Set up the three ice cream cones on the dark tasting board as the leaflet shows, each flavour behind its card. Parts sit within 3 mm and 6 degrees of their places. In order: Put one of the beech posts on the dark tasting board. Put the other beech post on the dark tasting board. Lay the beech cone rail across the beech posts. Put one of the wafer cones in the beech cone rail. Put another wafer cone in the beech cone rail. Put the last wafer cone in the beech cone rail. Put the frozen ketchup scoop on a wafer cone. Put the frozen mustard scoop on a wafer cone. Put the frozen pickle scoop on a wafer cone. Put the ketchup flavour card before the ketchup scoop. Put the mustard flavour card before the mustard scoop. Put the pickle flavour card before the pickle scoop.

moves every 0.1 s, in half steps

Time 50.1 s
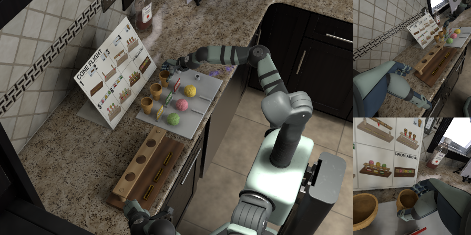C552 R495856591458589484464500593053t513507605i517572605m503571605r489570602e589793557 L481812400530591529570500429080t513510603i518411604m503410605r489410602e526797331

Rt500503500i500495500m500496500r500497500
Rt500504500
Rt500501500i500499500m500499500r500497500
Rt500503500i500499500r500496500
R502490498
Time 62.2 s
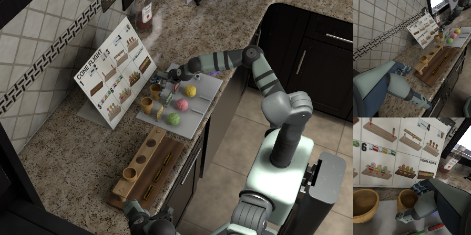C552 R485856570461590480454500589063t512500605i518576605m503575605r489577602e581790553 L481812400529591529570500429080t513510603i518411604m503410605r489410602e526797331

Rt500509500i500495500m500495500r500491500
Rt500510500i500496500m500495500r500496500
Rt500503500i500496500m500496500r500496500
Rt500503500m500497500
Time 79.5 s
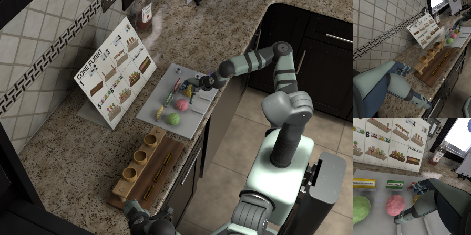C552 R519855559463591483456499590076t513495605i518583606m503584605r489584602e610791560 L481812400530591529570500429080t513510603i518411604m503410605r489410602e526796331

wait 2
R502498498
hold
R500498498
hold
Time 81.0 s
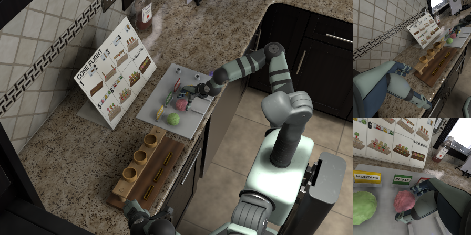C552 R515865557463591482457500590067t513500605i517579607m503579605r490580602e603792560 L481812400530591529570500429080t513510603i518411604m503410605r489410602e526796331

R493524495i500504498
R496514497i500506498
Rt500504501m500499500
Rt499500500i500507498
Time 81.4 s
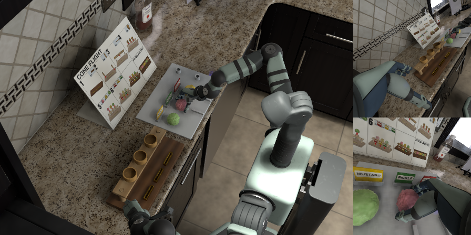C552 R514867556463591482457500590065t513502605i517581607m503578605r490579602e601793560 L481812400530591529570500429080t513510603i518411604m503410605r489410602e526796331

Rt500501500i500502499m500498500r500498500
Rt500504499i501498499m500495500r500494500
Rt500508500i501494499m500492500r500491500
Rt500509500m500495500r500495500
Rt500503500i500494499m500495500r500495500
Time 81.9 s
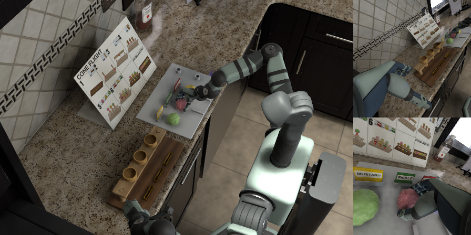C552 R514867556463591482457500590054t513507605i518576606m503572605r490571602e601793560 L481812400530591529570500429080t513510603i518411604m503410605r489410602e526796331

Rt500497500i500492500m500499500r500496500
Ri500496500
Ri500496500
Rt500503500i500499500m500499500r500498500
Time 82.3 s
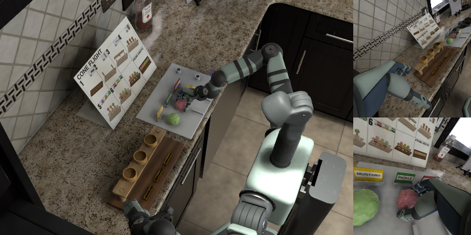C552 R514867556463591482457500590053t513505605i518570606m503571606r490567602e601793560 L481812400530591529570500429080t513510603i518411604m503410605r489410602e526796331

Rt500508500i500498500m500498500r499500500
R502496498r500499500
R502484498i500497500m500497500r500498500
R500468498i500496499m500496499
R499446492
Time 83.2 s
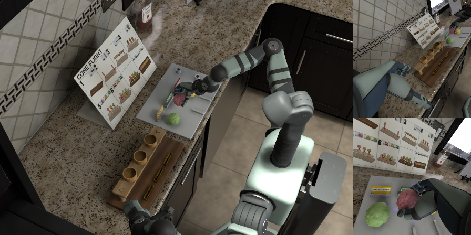C552 R510850548463591481454500589050t513507604i518569605m503570605r489565602e597782555 L481812400529591529570500429080t513510603i518411604m503410605r489410602e526796331

R454454409500478500500
R452464407500478500500
R452464407500480500500
R455466405500480500500
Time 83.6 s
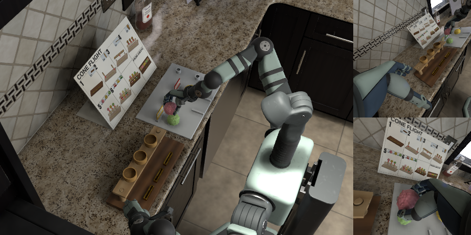C552 R500841528467591476442500581050t512507604i518569605m503570605r489565602e586774548 L481812400530591529570500429080t513510603i518411604m503410605r489410602e526796331

R455466405498482502500
R453466405498482502500
R452466407500482500500e444482450
R454466407500482500500
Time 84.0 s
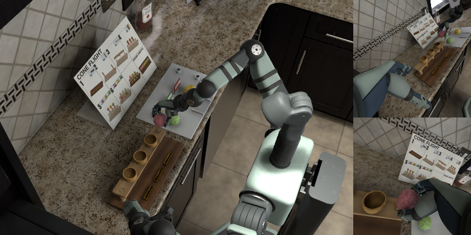C552 R490834508470591472431500573050t512507604i518569605m503570605r489565602e574769537 L481812399529591529570500429080t513510603i518411604m503410605r489410602e526796331

R454466407500482502500
R455466405500480502500
R455466405500480500500
R452468407500478500500
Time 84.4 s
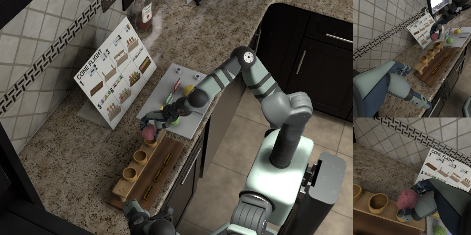C552 R480828487474591468422500562050t512507604i518569605m503570605r489565602e565765524 L481812400530591529570500429080t513510603i518411604m503410605r489410602e526796331

R452474407498478502500t501507500i499497500
R456484411498482502500
R461496418500488500500e454516437
R464516424500490500500
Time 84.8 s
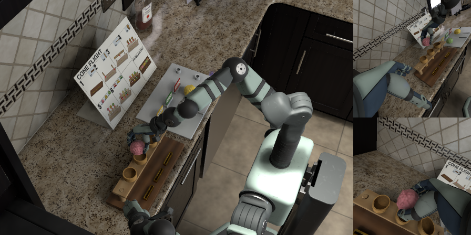C552 R470824468479591465414500552050t513507604i517569605m503570605r489565602e556766510 L481812400529591529570500429080t513510603i518411604m503410605r489410602e526796331

R467534431500492502500
R475538448500494502500
R485534464
R494530483
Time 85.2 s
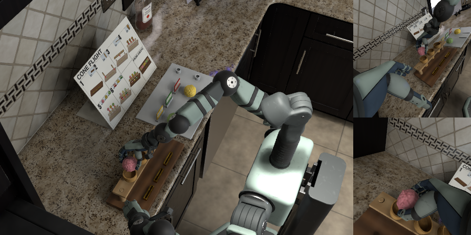C552 R464832456480591464412500548050t513507604i517569605m503570605r489565602e549772501 L481812399530591529570500429080t513510603i518411604m503410605r489410602e526796331

R501526494
R504514501
hold
hold
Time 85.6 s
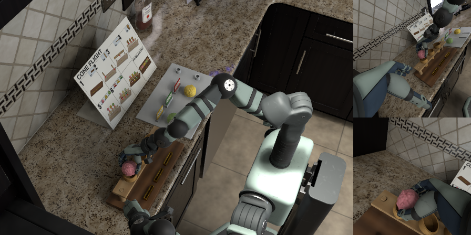C552 R464835455480591464412500548050t513507604i517569605m503570605r489565602e548773501 L481812400530591529570500429080t513510603i518411604m503410605r489410602e526796331

hold
hold
R504500503500498500500
hold
R502506500500500500500t499506500i500496500
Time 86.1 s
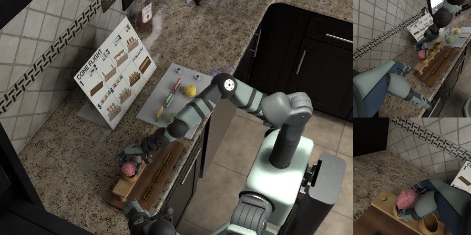C552 R464836455480591463412500547050t513507604i517569605m503570605r489565602e548774501 L481812400530591529570500429080t513510603i518411604m503410605r489410602e526796331

R499514496
R499518496
R502516498
R504510503
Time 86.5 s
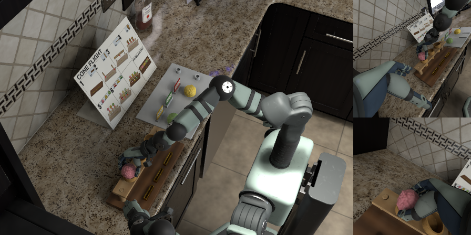C552 R463839454480591464412500547050t512507604i517569605m503569605r489565602e547775500 L481812399530591529570500429080t513510603i518411604m503410605r489410602e526796331

R504506503t500505500i500498500m500498500
Rt500502500i500499500m500499500
Rt500499500i500501500m500501500
Rr500501500
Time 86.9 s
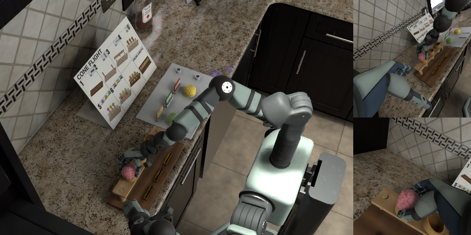C552 R463840454480591464412500547052t512505604i518570605m503570605r489565602e546776500 L481812400530591529570500429080t513510603i518411604m503410605r489410602e526796331

Rt500499500i500501500m500501500r500502500
Rt500499500i500501500m500501500
Rt500497500i500503500m500503500r500504500
Rt500495500i500507500m500506500r500508500
Rt500497500i500506500r500510500
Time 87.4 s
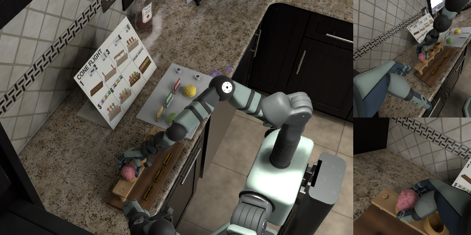C552 R463840454480591464412500547059t512503604i518574605m503574605r489570602e546776500 L481812400530591529570500429080t513510603i518411604m503410605r489410602e526796331

hold
R504496503t501500500r500504500
R505482505t501499500i500502500m501502500r500503500
R507466507i500501500r500501500
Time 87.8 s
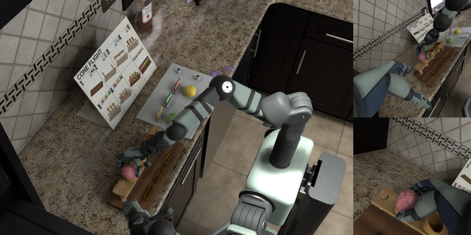C552 R463839455480591464412500547064t513501604i518577605m503577605r489578602e547775500 L481812400530591529570500429080t513510603i518411604m503410605r489410602e526796331

R511452512t500497500i500503500m500503500r500503500
R515450520t500498500i500502500m500502500
R528470546500502500500
R540496574500504500500t500499500i500501500m500501500
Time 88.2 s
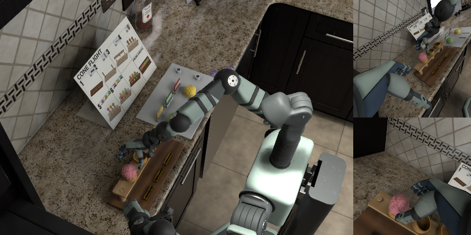C552 R466830460480591464412500548069t513499604i518580605m503580605r489581602e551770505 L481812399530591529570500429080t513510603i518411604m503410605r489410602e526796331

R550512590500514500500
R556516594500524500500m500501500r500501500e531496565
R558516595500524500500e534500563
R556516594500520500500i500501500m500501500e540502564
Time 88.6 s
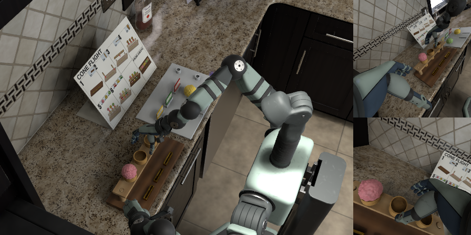C552 R476834479475591466419500559070t513498604i518581605m503581605r489581602e559769520 L481812400530591529570500429080t513510603i518411604m503410605r489410602e526796331

R555516596500518500500e546504563
R555516596500518500500t500499500m500501500e548506561
R557516597500518500500e550508559
R557518597502518500500r500501500e553510558
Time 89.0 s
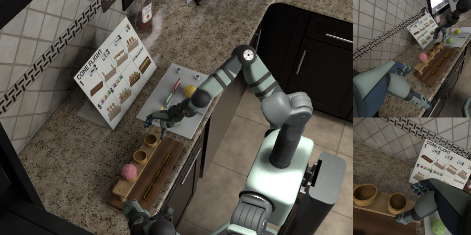C552 R487837500471591470428500569072t512497604i518582605m503581605r489581602e569769533 L481812400530591529570500429080t513510603i518411604m503410605r489410602e526796331

R555518596502518500500e555514554
R555516596500516498500i500501500m500501500e559518553
R557516597500518498500e564522551
R557518597500518500500t500499500r500501500
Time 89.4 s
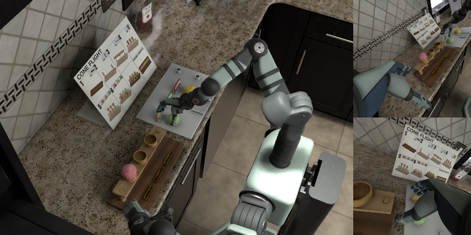C552 R498841520467591474438500578073t512497604i518583605m503582605r489582602e582773545 L481812400530591529570500429080t513510603i518411604m503410605r489410602e526796331

R555518596500518500500
R555516596500518500500
R555516596500518500500
R558518595500518500500m500501500
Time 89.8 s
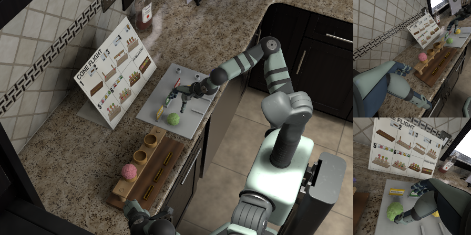C552 R509845541464591478448500585074t512496604i518583605m503582605r489583602e597779554 L481812400530591529570500429080t513510603i518411604m503410605r489410602e526796331

R557518597502518500500
R556516594502520500500t500499500i500501500m500501500r500501500
R552518590500522500500e554542518
R549518583500522500500e546542514
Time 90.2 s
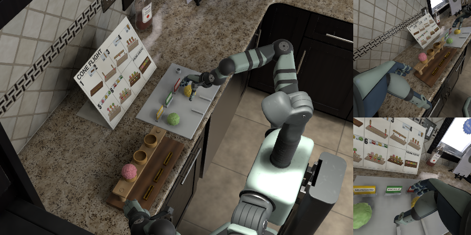C552 R520849561461591484461499592076t512495604i518584605m503583605r489584602e611788559 L481812400529591529570500429080t513510603i518411604m503410605r489410602e526796331

R548522579500516500500
R544522575
R534520557500504500500
R525516540
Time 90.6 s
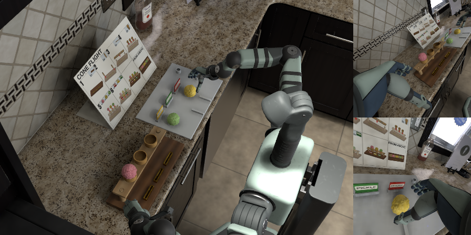C552 R528853576460591487468500595076t512495604i518584605m503583605r489584602e621797560 L481812400530591529570500429080t513510603i518411604m503410605r489410602e526796331

R511510520
hold
hold
hold
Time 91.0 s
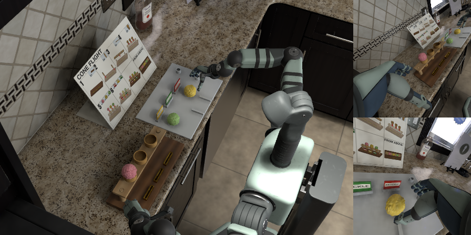C552 R529855579460591487468500595076t512495604i518584605m503583605r489584602e622798561 L481812400530591529570500429080t513510603i518411604m503410605r489410602e526796331

hold
hold
R498506498500502500500t500502500i500498500m500499500r500499500
R495516495t500503500i500497500m500498500
R491528493t500503501m500499500r500497500
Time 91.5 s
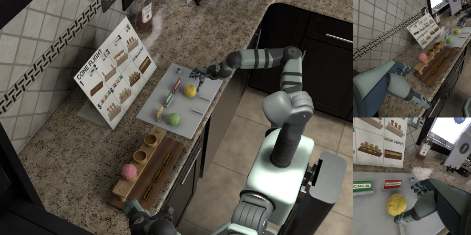C552 R528857579460591487469500595073t512497604i518582605m503583605r489583602e621798561 L481812400529591529570500429080t513510603i518411604m503410605r489410602e526796331

R487534492502502500500t500507501i500496501m500497500r500496500
R487534492t500502500i500498500m500497500r500498500
R487532494500500500500t500502500i500498500m500499500r500498500
R489528494t500498500i500500499m500499500r500499500
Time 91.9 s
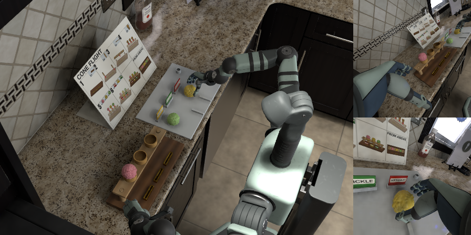C552 R525864577460591488470499595066t513500605i518578605m503580605r489580602e616798561 L481812400530591529570500429080t513510603i518411604m503410605r489410602e526796331

R493524495t500501500i500499500
R496512497t500506500i500497500m500498500r500499500
Rt500501499i500500501
R502498500i500501500
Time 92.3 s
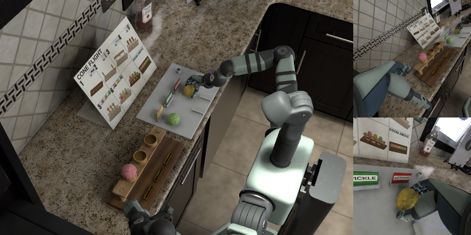C552 R524867577460591488470499595062t513504605i518577605m503578605r489579602e614798561 L481812400530591529570500429080t513510603i518411604m503410605r489410602e526796331

Rt500499500i500498500m500498500r500499500
Rt500504500i500493500m500495500r500496500
Rt500506500i500491500m500492500r500492500
Ri500496500m500495500r500490500
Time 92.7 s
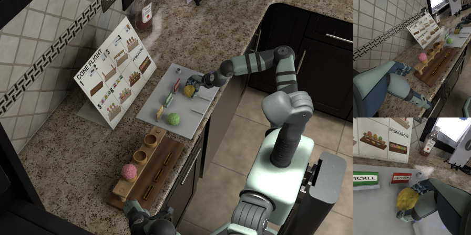C552 R524867577460591488470499595055t513505604i518571606m503573605r489575602e614798561 L481812400529591529570500429080t513510603i518411604m503410605r489410602e526796331

Rt500505500i500496500m500495500r500495500
Rt500502500i500499500m500499500r500495500
Rt500506500i500496500m500499500
Rt500507500
R502496498t500508500i500495500m500498500r500498500
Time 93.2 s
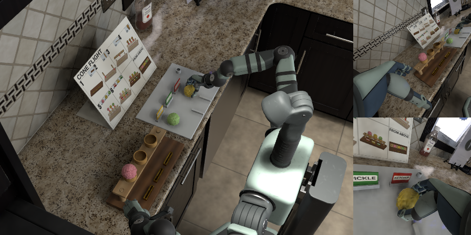C552 R524867577460591488470499595051t512507604i518570606m503571605r489566602e614798561 L481812400530591529570500429080t513510603i518411604m503410605r489410602e526796331

R501488496t501508500
R496476487
R483470465500498500500
R472468442500494500500
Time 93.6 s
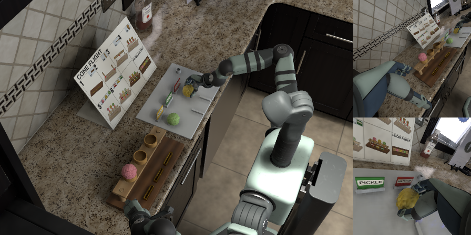C552 R522863572460591487469500595051t513508605i518570606m503571605r489565602e612795561 L481812400529591529570500429080t513510603i518411604m503410605r489410602e526796331

R462466424500486500500
R457462415500478500500
R457460413500478500500e452466485
R457460413500480500500e446466482
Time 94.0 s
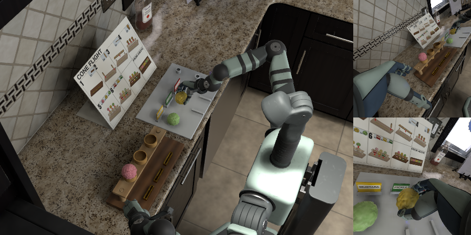C552 R513855554462591482456499590050t513508605i518570606m503571605r489565602e603788558 L481812400530591529570500429080t513510603i518411604m503410605r489410602e526796331

R456462411500482500500e442464478
R456460411500482500500
R456460411500482500500
R457460413500482502500
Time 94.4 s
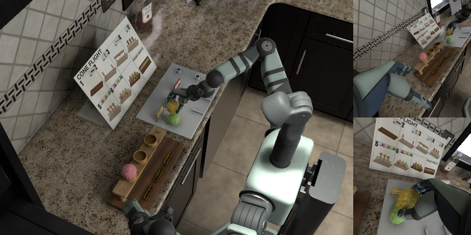C552 R503847535465591478445499583050t513508605i518570606m503571605r489565602e591779552 L481812400530591529570500429080t513510603i518411604m503410605r489410602e526796331

R457460413498482502500
R457460413498482500500
R457460413500482500500
R455460413500484500500e448476454
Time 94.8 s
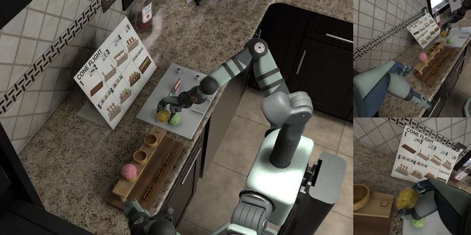C552 R495840519468591474436499576050t513508605i518570606m503571605r489565602e580772543 L481812400529591529570500429080t513510603i518411604m503410605r489410602e526796331

R455460413500484500500e450480455
R457460413500482502500
R457462415500480502500
R457464415498478500500
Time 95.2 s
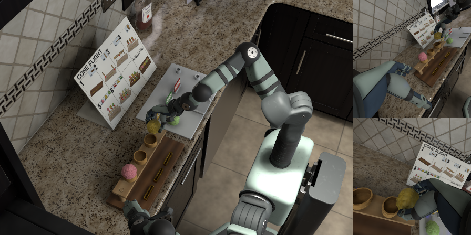C552 R484831498472591469425499566050t513508605i518570606m503571605r489565602e571767533 L481812399530591529570500429080t513510603i518411604m503410605r489410602e526796331

R459470416498480500500
R463478420500484502500
R464494424500488502500
R467510431500492500500
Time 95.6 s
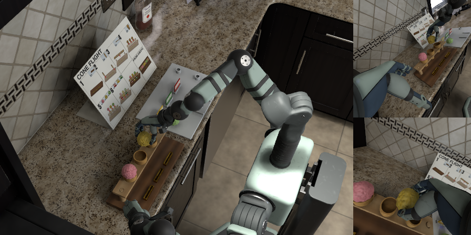C552 R476828481476591466418499557050t513508605i518570606m503571605r489565602e563766522 L481812399530591529570500429080t513510603i518411604m503410605r489410602e526796331

R475522448500494500500e459520462
R485528466
R496528485
R501524496
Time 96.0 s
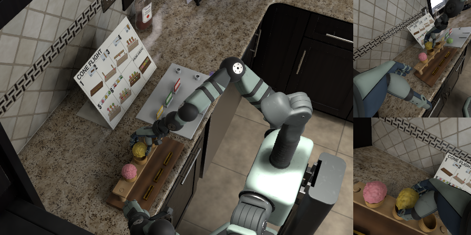C552 R473834474476591466417499556050t513508605i518570606m503571605r489565602e556769516 L481812400530591529570500429080t513510603i518411604m503410605r489410602e526796331

R504514501
hold
hold
hold
